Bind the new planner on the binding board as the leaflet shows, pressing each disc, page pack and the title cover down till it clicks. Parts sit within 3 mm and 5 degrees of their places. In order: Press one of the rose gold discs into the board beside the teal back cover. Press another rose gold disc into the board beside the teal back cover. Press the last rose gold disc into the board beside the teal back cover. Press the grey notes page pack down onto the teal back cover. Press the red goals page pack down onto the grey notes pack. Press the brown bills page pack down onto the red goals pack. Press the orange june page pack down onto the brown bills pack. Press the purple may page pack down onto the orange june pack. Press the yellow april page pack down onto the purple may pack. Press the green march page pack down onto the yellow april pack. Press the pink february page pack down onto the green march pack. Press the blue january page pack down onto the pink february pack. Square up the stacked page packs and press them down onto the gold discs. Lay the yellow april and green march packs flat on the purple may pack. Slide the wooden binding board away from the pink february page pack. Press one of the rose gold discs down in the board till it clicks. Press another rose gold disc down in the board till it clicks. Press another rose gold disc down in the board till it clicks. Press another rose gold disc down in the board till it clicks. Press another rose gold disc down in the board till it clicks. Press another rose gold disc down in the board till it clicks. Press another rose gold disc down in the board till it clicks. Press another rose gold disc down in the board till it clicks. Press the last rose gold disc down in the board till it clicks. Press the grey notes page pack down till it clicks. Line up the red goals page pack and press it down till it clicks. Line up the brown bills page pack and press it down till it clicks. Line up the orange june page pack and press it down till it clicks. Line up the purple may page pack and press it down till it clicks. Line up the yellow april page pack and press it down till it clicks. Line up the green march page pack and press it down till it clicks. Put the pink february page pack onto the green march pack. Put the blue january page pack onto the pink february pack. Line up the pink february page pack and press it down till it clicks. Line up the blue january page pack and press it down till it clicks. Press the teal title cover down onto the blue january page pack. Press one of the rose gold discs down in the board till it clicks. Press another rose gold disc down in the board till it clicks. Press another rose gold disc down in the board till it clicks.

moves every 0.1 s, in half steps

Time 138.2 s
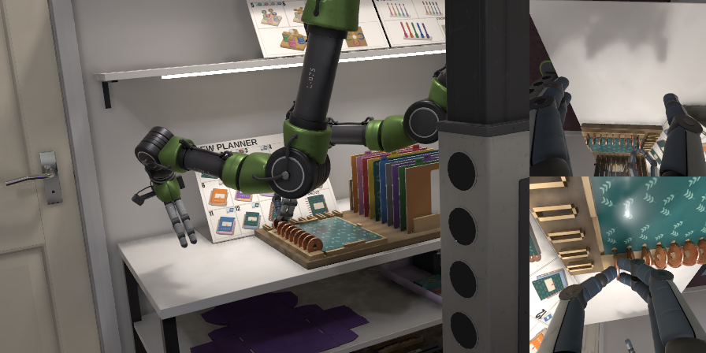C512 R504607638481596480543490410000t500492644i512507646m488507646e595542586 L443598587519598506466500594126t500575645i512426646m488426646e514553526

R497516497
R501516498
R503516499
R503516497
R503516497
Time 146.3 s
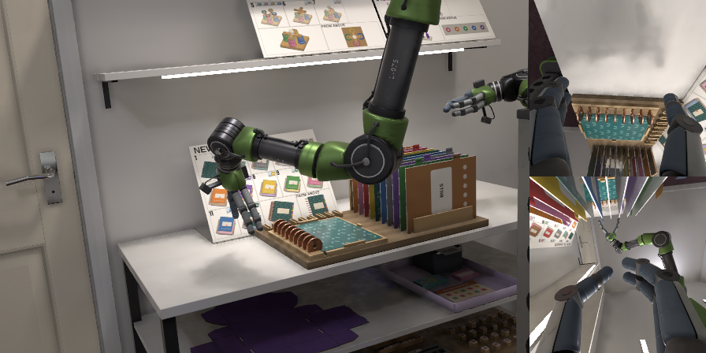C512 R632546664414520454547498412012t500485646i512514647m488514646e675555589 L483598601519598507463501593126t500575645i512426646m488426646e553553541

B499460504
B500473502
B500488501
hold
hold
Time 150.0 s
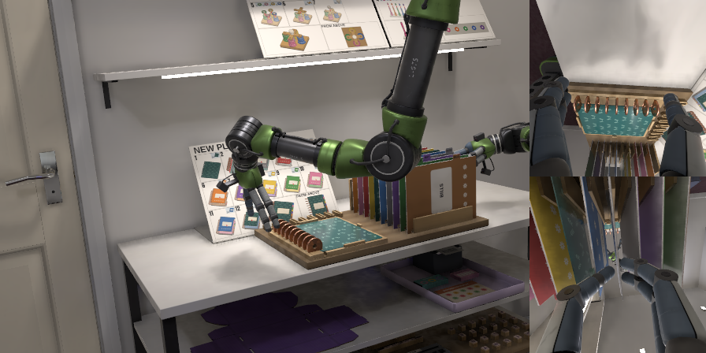C512 R630585663414521454547499412007t500487645i512512646m488512647e684556589 L491598604519598507462500593126t500575645i512426646m488426646e564553546

hold
Rt500504500i500496500m500496500
Rt500505500i500495500m500495500
Rt500505500i500495500m500495500
Rt500505500i500495500m500495500
Rt500506497i500496498m500496498
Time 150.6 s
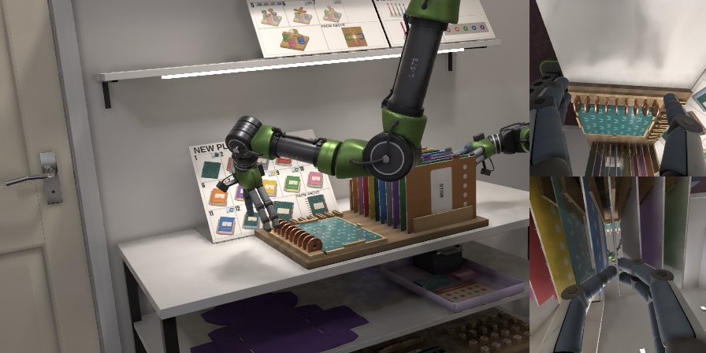C512 R630585663414521454547499412000t500491646i512508647m488508647e684556589 L491598604519598507462501593126t500575645i512426646m488426646e564553546

Rt500517490i500487493m500487493
Rt500526483i500479488m500479488
Rt500527481i500477487m500477487
Rt500526483
R503496499
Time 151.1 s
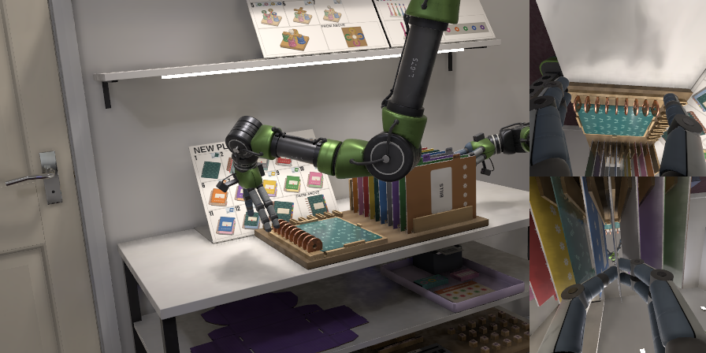C512 R630585663414521454547499412000t500494644i512507646m488507646e684556589 L491598604519598507462501593126t500575645i512426646m488426646e564553546

R503494499
R503484499
R501470498
R501440498
R501412498
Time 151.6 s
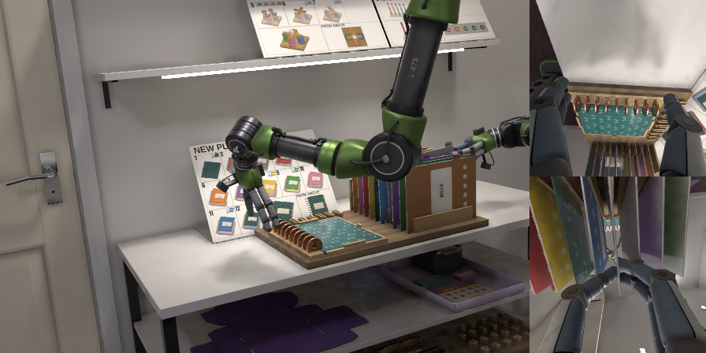C512 R630579663414521454547499412000t500494644i512507646m488507646e684556588 L491598604519598507462501593126t500575645i512426646m488426646e564553546

R497388497499502502500
R494374495
R484368491
R475366486
R461368480
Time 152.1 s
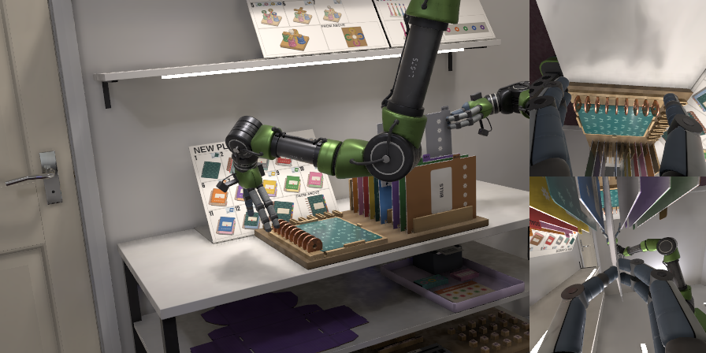C512 R627552662414521454546498411000t500494644i512507646m488507646e684556587 L491598604519598507462501593126t500575645i512426646m488426646e564553546

R449376472498500504500
R445406462491506514500
R446438451483512523500
R450464442474516532500
R449476439473518534500
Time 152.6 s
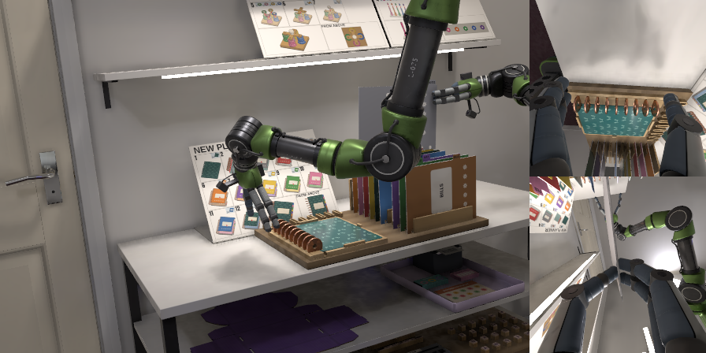C512 R615535653409506459541495409000t500494644i512507646m488507646e685556580 L491598604519598507462501593126t500575645i512426646m488426646e564553546

R447486438473520536500
R445492437472522533500
R443500437469522530500
R443504437468522527500
R440512435467522524500
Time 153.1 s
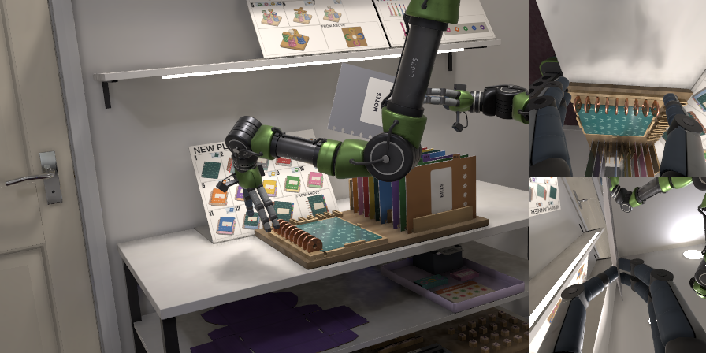C512 R602534640406478475529483406000t500494644i512507646m488507646e694552560 L491598604519598507462501593126t500575645i512426646m488426646e564553546

R439520432466524522500
R434530428465524519500
R433536425463526518500t500525485m500476487
R430540422464526516500
R430542422463524518500
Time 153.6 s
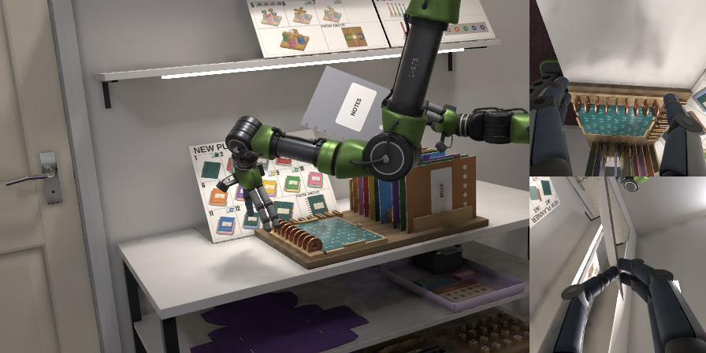C512 R587540625408462500516461409000t500494644i512507646m488507646e715548563 L491598604519598507462500593126t500575645i512426646m488426646e564553546

R433544421465524519500
R436544424464522521500
R440550429465524519500
R444556435463524518500
R451564444465524515500
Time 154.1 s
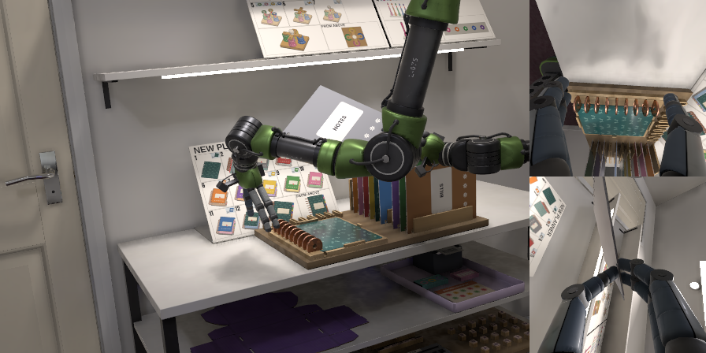C512 R574551611416453528508439421000t500494644i512507646m488507647e709553584 L491598604519598507462501593126t500575645i512426646m488426646e564553546

R456572453464524512500m500475485
R459582466465526510500
R462588474464526507500
R464596483464528507500
R468602488463528505500
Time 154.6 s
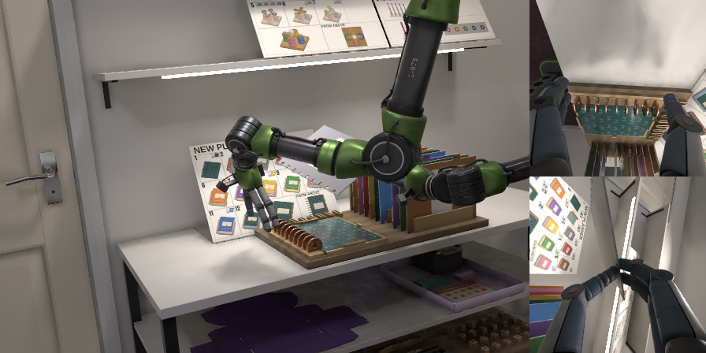C512 R565570606428458555500421439000t500494644i512507646m488507646e688556585 L491598604519598507462501593126t500575645i512426646m488426646e564553546

R473606487464528507500
R478606485465524508500
R486592487475516506500
R494576493
R501554498
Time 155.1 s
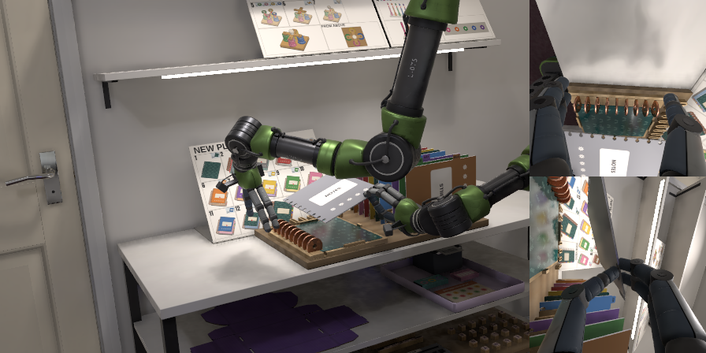C512 R561591604438467571496411456000t500494644i512507646m488507646e670555580 L490598604519598507462500593126t500575645i512426646m488426646e564553546

R502534501
R502516501
R503506499
Rt500524486i500477487
hold
hold
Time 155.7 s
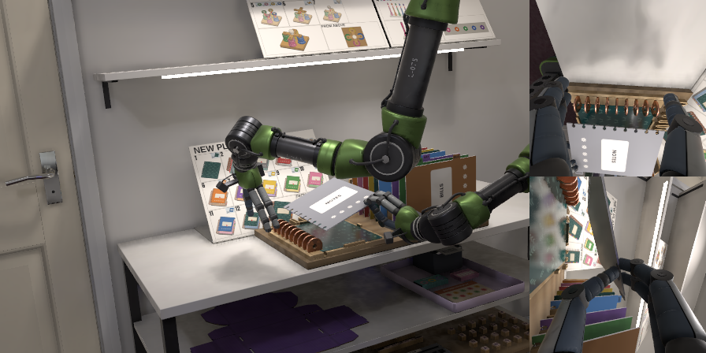C512 R561594604438468571496410456000t500494644i512507646m488507646e667554579 L490598604519598507462501593126t500575645i512426646m488426646e564553546

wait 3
R504498500
Rt500523486m500474484
hold
hold
R504510502496502500500
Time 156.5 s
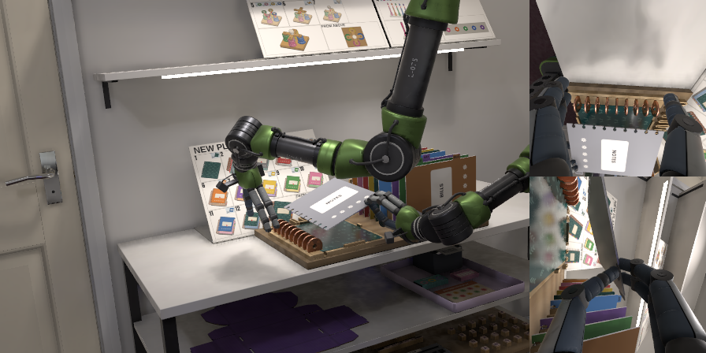C512 R562594604438468571496410456000t500494644i512507646m488507646e668554579 L490598604519598507462500593126t500575645i512426646m488426646e564553546

R504524502491504500500
R504536502
R500538500
R500534500
R500524500500500500500
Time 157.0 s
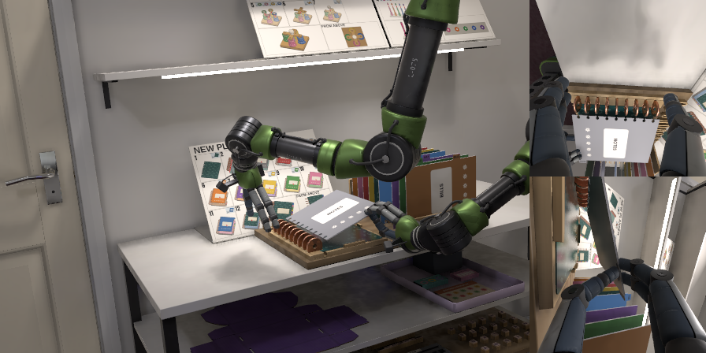C512 R562602604439471574495409460000t500494644i512507646m488507646e663553578 L490598604519598507462501593126t500575645i512426646m488426646e564553546

hold
R503504499
hold
hold
hold
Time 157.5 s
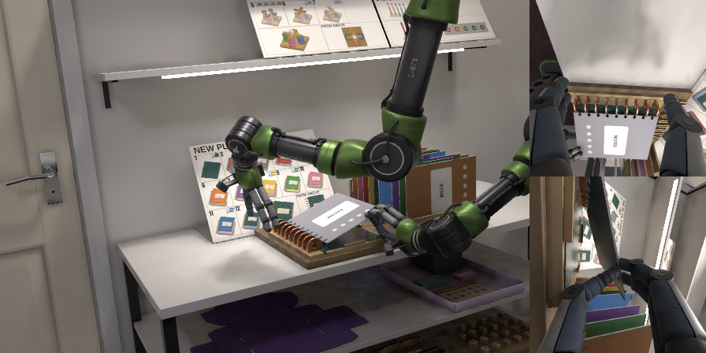C512 R562603604439471574494409460000t500494644i512507646m488507646e662553577 L491598604519598507462500593126t500575645i512426646m488426646e564553546

R501498498 L521500507
R500498496502500501500t500522487m500473483 L539502516501500498500
R498498495 L554502522502500496500
R494498495 L557502524502498496500
R492498494 L556502526502498496500
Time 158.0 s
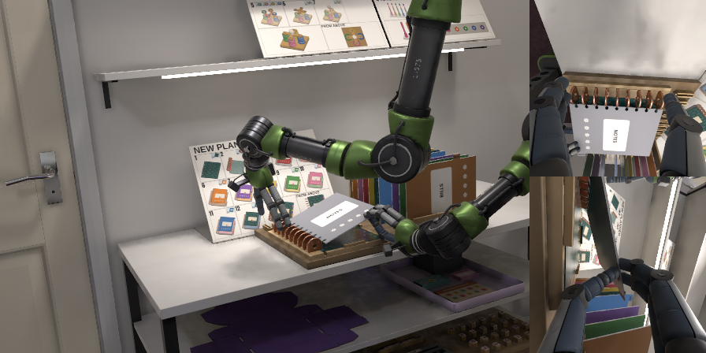C512 R561603604439471574494409459000t500494644i512507646m488507646e661553577 L499599607520598508462501592126t500575645i512426646m488426646e568554545

R490498493 L556504526502498496500
R490498493 L555504525503500495500
R491498496501498498500 L557504524
R493500497501500494500 L557504524500498496500
R495500496501500487500 L557504524500498496500
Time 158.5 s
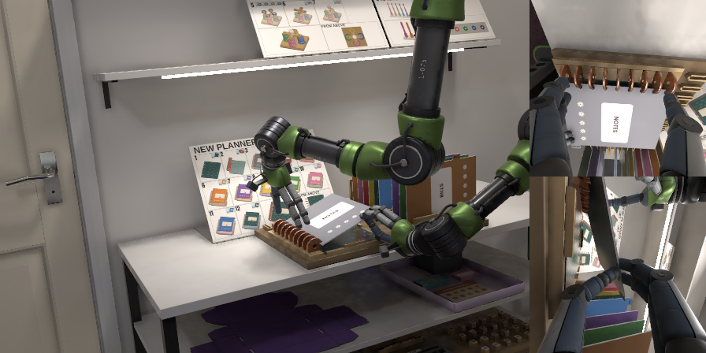C512 R558603603438472573493409459000t500494644i512507646m488507646e658552576 L510600613523597508461501592126t500575645i512426646m488426646e574555543

R497500497497504483500 L559508525
R498502495492506483500 L561514526
R501510498483508490500 L555518523
R505516498477508498500 L544522518
R508522502472508505500 L530524512
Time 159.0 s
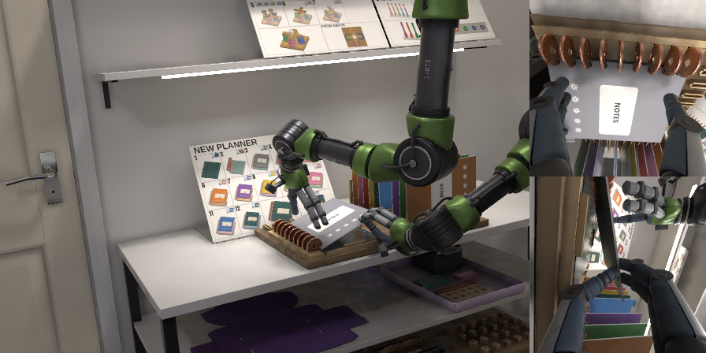C512 R558605602440485578484406469000t500494644i512507646m488506646e659552576 L521604618525597509461502592126t500575645i512426646m488426646e579556541

R508524502471508506500 L519526507
R507524503470506508500 L510528502
R506522501471506506500 L506528501
R506514501480504506500 L504528500
L503526499
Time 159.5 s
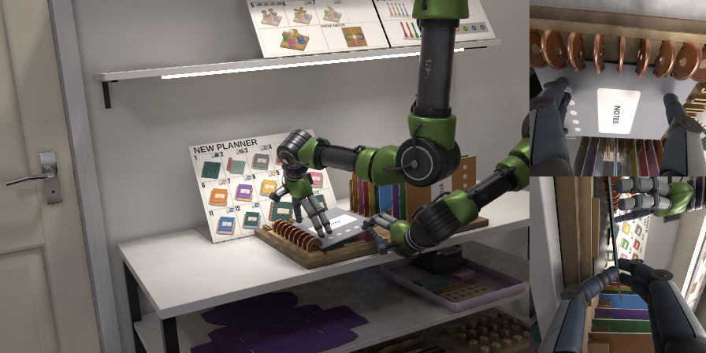C512 R559610603443498582487401489000t500493644i512507646m488506645e661553577 L523610619525597509461502592126t500575645i512426646m488426646e580556540

R502502501497500501500 L503524499
R502500501 L503518499
L503512499
hold
L503506499
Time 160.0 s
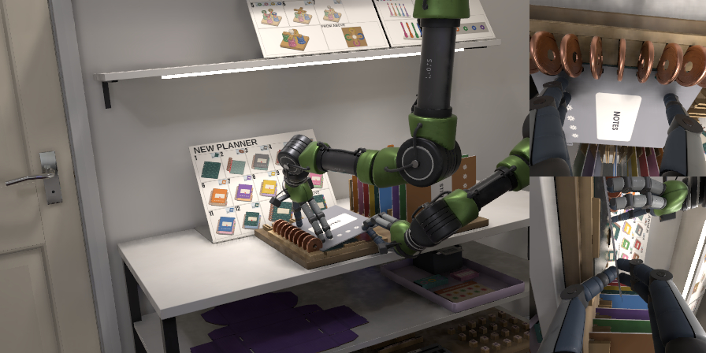C512 R559610603443498582487401489000t500493644i512506645m488506646e661553577 L523612619524597509461501592126t500576645i512425646m488426646e580556540

Lt500499501i500501501
hold
Rt500518491i500483491m500480489 Li500502501
Rt500506498i500494498m500493497 Lt500499500
Rt500499500i500501500m500501500
Rt500498500i500502500m500502500 Li500502501
Rt500498499i500502499m500502499
Li500503501
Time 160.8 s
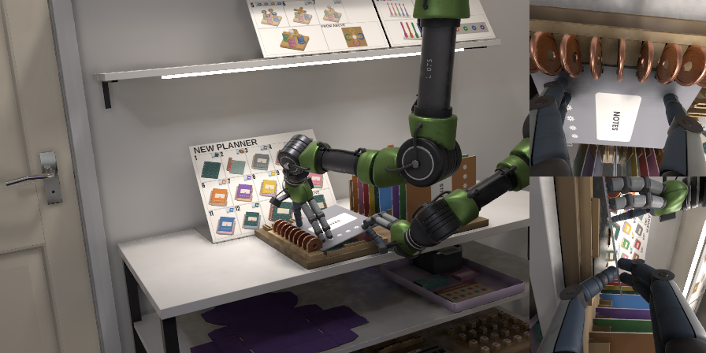C512 R559610603443498582487401489000t500492644i512509645m488509646e661553577 L523612619524597509461501592126t500575645i512425646m488426646e581556540

R502502501t500498500
Rt500497501
hold
R504502495t500496501
R508504488 Lt500498501i500503501
R511506481t500496501
R514504474t500497501 Li500504501
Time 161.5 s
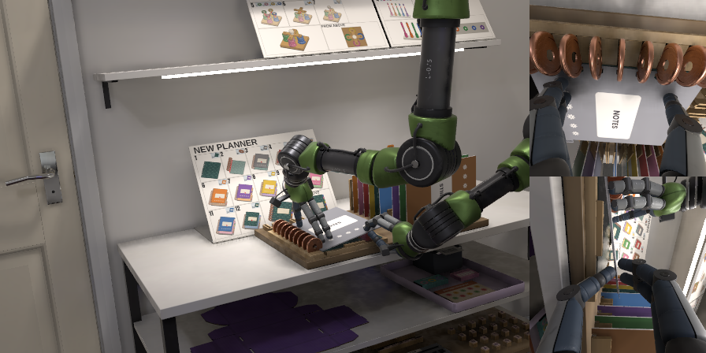C512 R560611601443499582487401489005t500487645i512509645m488510645e661553577 L523613619524597509461501592126t500575645i512425646m488426646e581556540

R519500464
R521488459502498501500 L503502499i500504502
R519452478510494498500t500502499 L503492499
R515412505522488495500t500502500i500501501m500501501 L506484501500502500500i500502501
R512380526532484497500t500501500i500502501m500502501 L526484510500510500500
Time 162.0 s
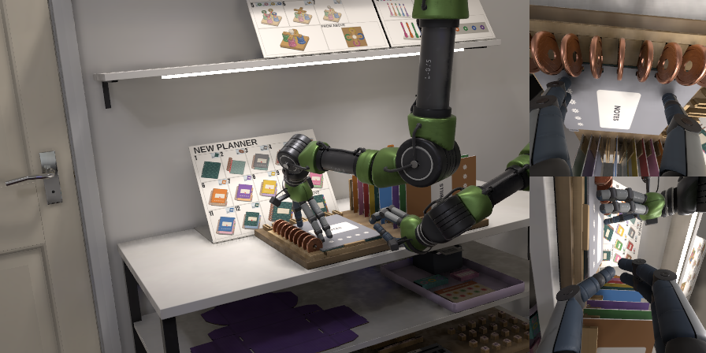C512 R563602597440494580486403482005t500488645i512509646m488510646e667554577 L523612619525596509461501592126t500574646i512429648m488426646e580556540

R515370534536480499500i500502501 L552492522500518500500t500501499i500498499
R518366533539478501500t500499501i500502501 L570498530498524499500
R521368532541476501500 L574502532498524499500
R523372532544476505500 L552510522500518500500t500501500
R523378537544476505500 L528520511
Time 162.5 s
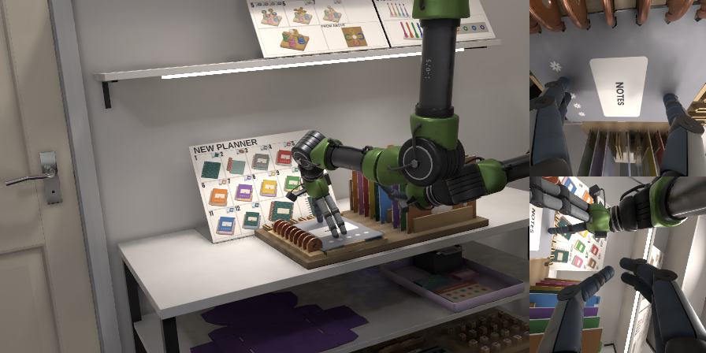C512 R567575603428474564491412454007t500487646i512511647m488511646e684556584 L536612624526597504476502597126t500575645i512427647m488426646e582556539

R525384540545476503500 L508526502
R528390544544478500500 L503528499
R532398550545480499500 L503534497498500499500
R533406557546480497500 L504540495
R535416567545482494500 L504540495
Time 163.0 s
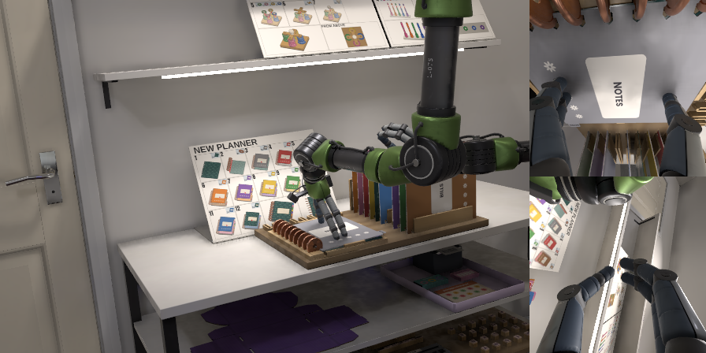C512 R573552613419458540500431427007t500487646i512511647m488511646e702554586 L536613625524597506476501597126t500574646i512424645m488426646e582556540

R539426573544482490500 L504538495i500503502
R544436582543484487500 L504526495i500504502
R549444589542486484500 L505514494
R559452597542486484500 L504508495t500502499i500505502
R569460604541486483500 L504506495
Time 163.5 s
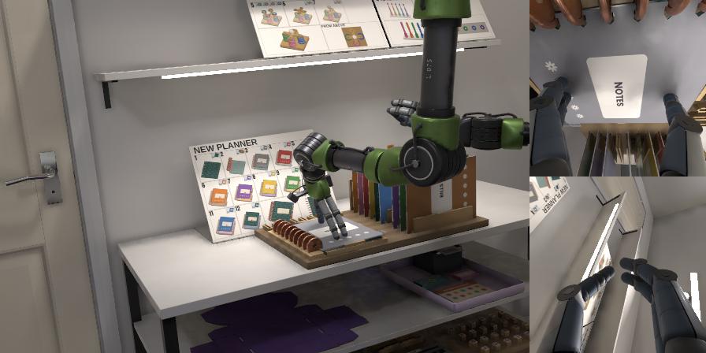C512 R584539630411458516504457410007t500487646i512511647m488511646e714551574 L536613625525597505476502597126t500575645i512425646m488426646e582556539

R579470605539486483500 L507506499i500504502
R587480604537488482500 L511506501
R589492603536486479500 L514506502
R592504602536486479500 L513506501t500500501i500504502
R593522600533484476500 L503490499t500499501
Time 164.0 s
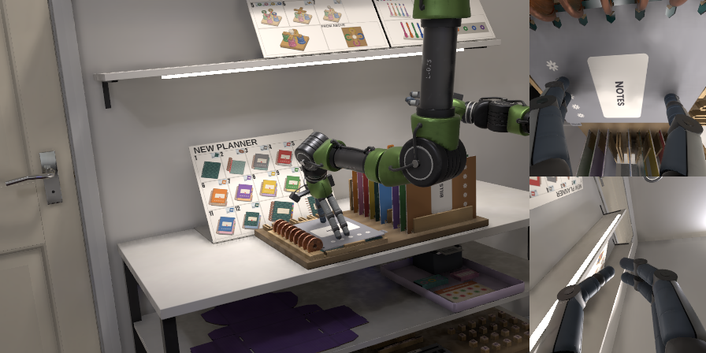C512 R602537652405470496510482402007t500487646i512511647m488511646e699552560 L537613625525597504476502597126t500577645i512426647m488426646e582556539

R594538598530482472500 L488472492
R591552595525480470500 L459448479t500498501
R586560590521478468500 L427430467t500499500i500499499
R579568587517478468500 L403432453500498500500i500497498
R571574585517478468500 L388448446501494503500
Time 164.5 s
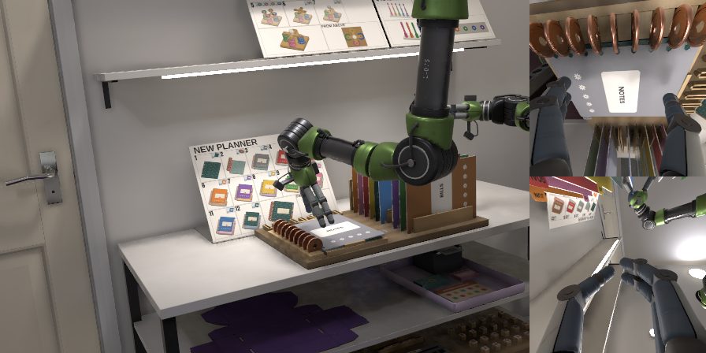C512 R620549672403494478522496403007t500487646i512511647m488511646e685556578 L525602619526597504476502597126t500575646i512428647m488426646e579556541

R562584586514476469500 L379468442500490504500
R552590583512474470500 L375482440500486504500
R536600580510474474500 L374488440499486506500
R519608573509474476500 L377492441499484506500
R498616556508476482500 L394492449501486507500
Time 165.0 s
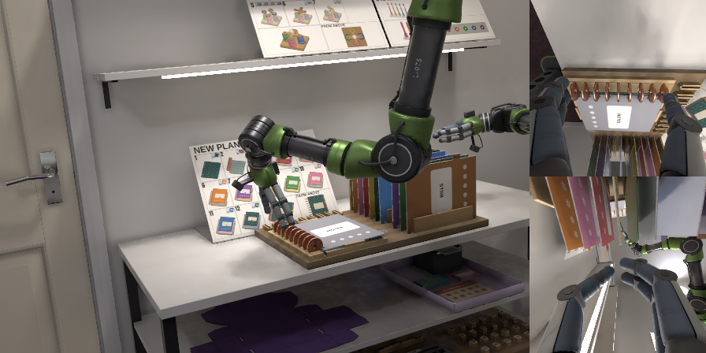C512 R629571689409515460540498408007t500487646i512511647m488511646e685553606 L498598607522597507466501594126t500575645i512426646m488426646e568554545

R483618541509478486500 L417494460499490506500
R482588520506486492500 L450496475500494504500
R490548508
L495498496
hold
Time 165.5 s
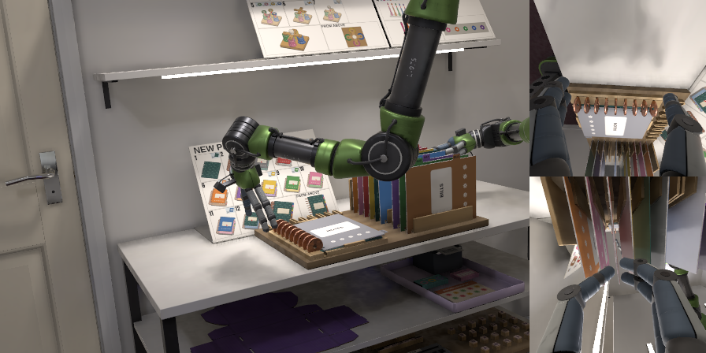C512 R627585693414520454547498412007t500487646i512511647m488511646e684549620 L489598604520598508462500593126t500575645i512426646m488426646e563553546

hold
hold
hold
L500500500
R498500499 L500502500
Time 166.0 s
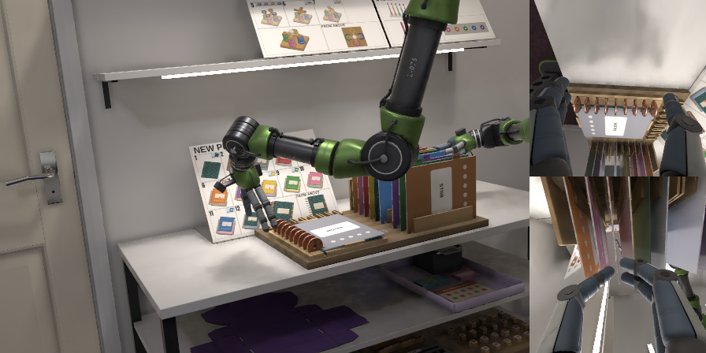C512 R627585693414521454547498412007t500487646i512511647m488511646e684549620 L489598604519598508462500593126t500575645i512426646m488426646e563553546

hold
hold
hold
L515500505
L534502513501500498500
L564506527500500496500
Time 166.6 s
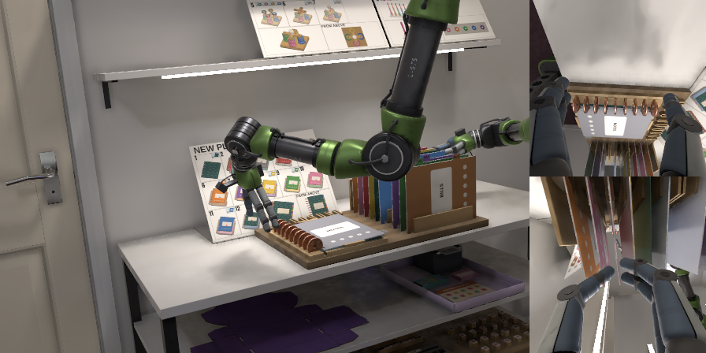C512 R626585693414521454547498412007t500487646i512511647m488511646e684549620 L491598605520598508462500593126t500575645i512426646m488426646e564553546

L588508538
L606510547498498495500
L613512547498498495500
L614514548501498494500
L612520549501500494500
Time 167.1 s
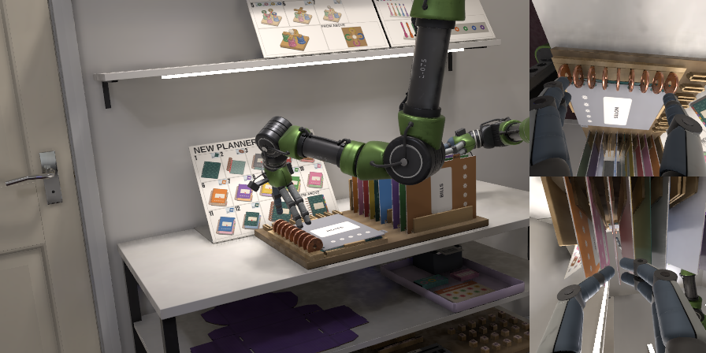C512 R626585693414521454547498412007t500487646i512511647m488511646e684549620 L512601614523597507462502592126t500575645i512426646m488426646e575555543

L599534543
L583546536
L555552523
L530546512
L512534503
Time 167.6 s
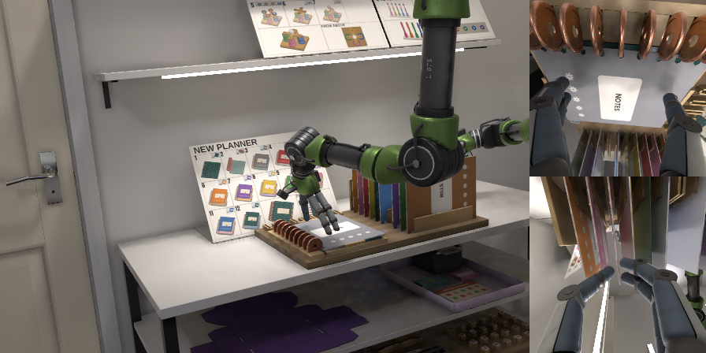C512 R626585693414521454547498412007t500487646i512511647m488511646e684549620 L528610621525597507462503592126t500575645i512426646m488426646e582556539

L503524499
L501518498
L499512497
L497508497
L494506495
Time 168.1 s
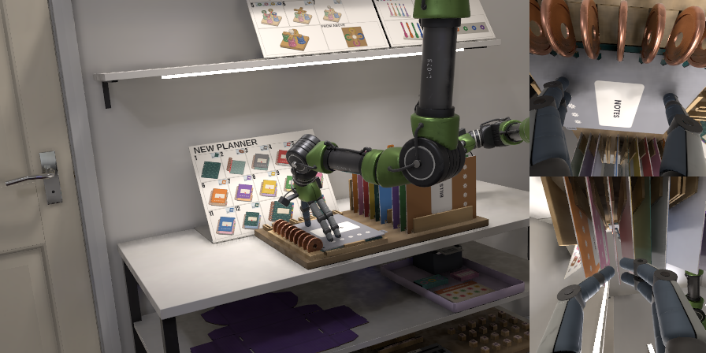C512 R626585693414521454547498412007t500487646i512511647m488511646e684549620 L529613621525597508462502592126t500575645i512426646m488426646e582556539

L492506494
L490506493
hold
Li500501501
hold
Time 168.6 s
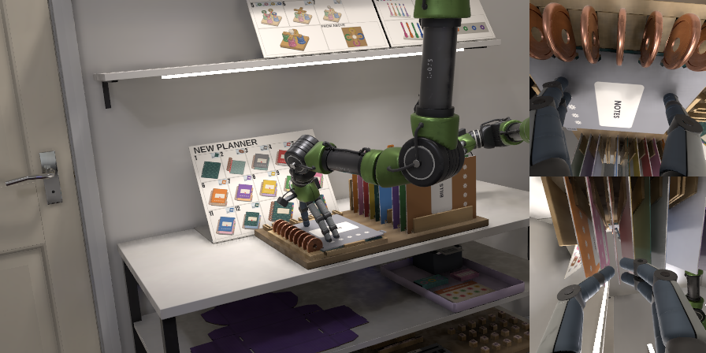C512 R627585693414520454547498412007t500487646i512511647m488511646e684549620 L528613621525597508462502592126t500575645i512425646m488426646e581556539

hold
L495506496
L494506493i500502501
hold
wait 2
Lt500499501
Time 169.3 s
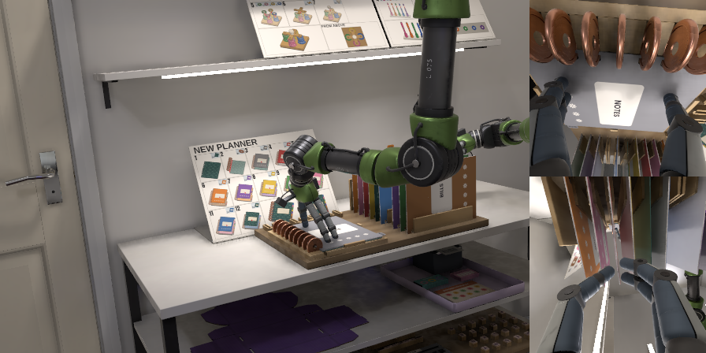C512 R626585693414520454547498412007t500487646i512511647m488511646e684549620 L527613621525597508462502592126t500576645i512425647m488426646e581556539

Li500503501
L499504497
L501504498
hold
L501494498
L505486498
L520486505500508500500
L536490512500516500500i500500499
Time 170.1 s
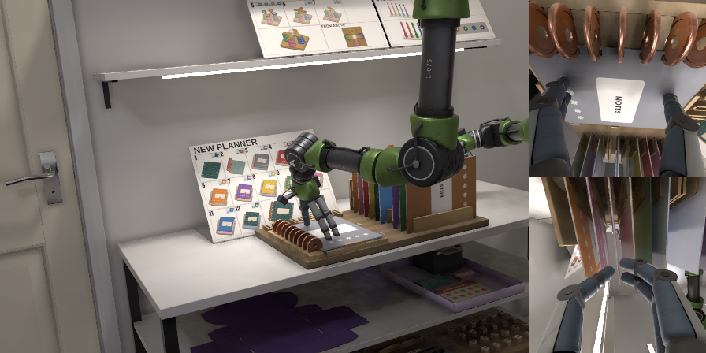C512 R626585693414521454547498412007t500487646i512511647m488511646e684549620 L529612621525597507464503593126t500575646i512428647m488426646e582556539

L546496519500524500500t500500499i500499499
L548502520500524500500
L535512514501518498500
L519522507i500499500
L506528501
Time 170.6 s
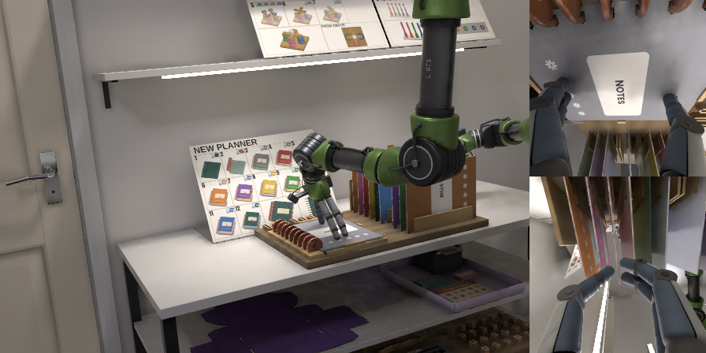C512 R626585693414521454547498412007t500487646i512511647m488511646e684549620 L536614625526596504476502597126t500574645i512426646m488426646e582556539

L501528498
L502536496t500501500
L502540496
L501540494t500502500
L502538492i500504502
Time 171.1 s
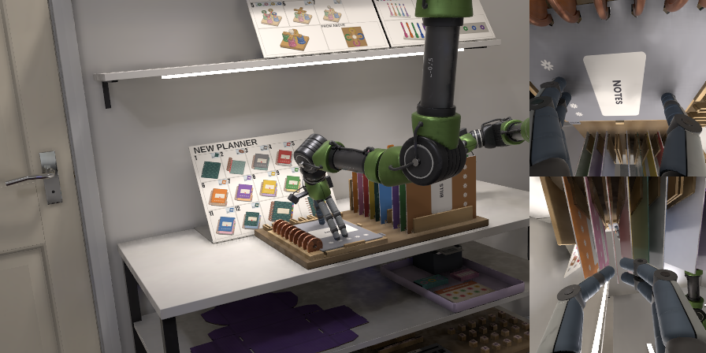C512 R627585693414520454547499412007t500487646i512511647m488511646e684548621 L536614625525597505476501597126t500573646i512423645m488426646e581555540

L502524492t500504499
L502512492i500505503
L501506494t500504498i500505503
L503504495i500505502
L505504498t500503499i500505502
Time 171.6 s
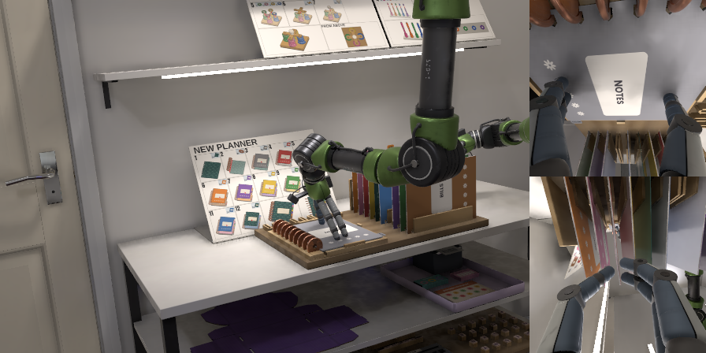C512 R626585693414521454547498412007t500487646i512511647m488511646e684549620 L536614625526597504476502597126t500576645i512425647m488426646e582556540

L509502500
L513504501500500500500
L511500501
L500484496t500499500
L485464489t500498500
